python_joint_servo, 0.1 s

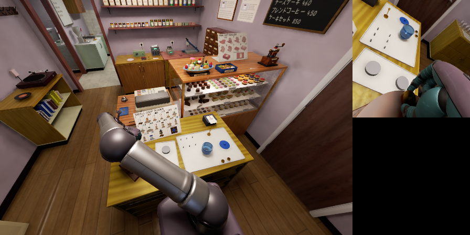R joints -50 61 -29 59 -1 90 135, 543 244 325, 2 0 -100, -28 -96 -1, 12, tips 14 28 124, 16 65 125, 6 45 62, -10 43 56, -22 42 51. Torso joints 908. Base. Camera 21 132 978, 68 -22 -70, -30 -95 0
arm.servo_j([-0.866, 1.062, -0.512, 1.030, -0.009, 1.577, 2.351])
arm.gripper.move(0.012)
arm.move_thumb(0.014, 0.028, 0.124)
arm.move_index(0.016, 0.065, 0.125)
arm.move_middle(0.006, 0.045, 0.062)
arm.move_ring(-0.010, 0.043, 0.056)
arm.move_little(-0.022, 0.042, 0.051)
torso.move(0.908)
base.move(0.000, 0.000, 0.000)

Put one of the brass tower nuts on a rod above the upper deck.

arm.servo_j([-0.747, 1.160, -0.509, 0.820, 0.208, 1.831, 2.684])
arm.gripper.move(0.000)
arm.move_thumb(0.014, 0.027, 0.124)
arm.move_index(0.016, 0.064, 0.125)
arm.move_middle(0.006, 0.044, 0.063)
arm.move_ring(-0.011, 0.042, 0.056)
arm.move_little(-0.021, 0.041, 0.051)
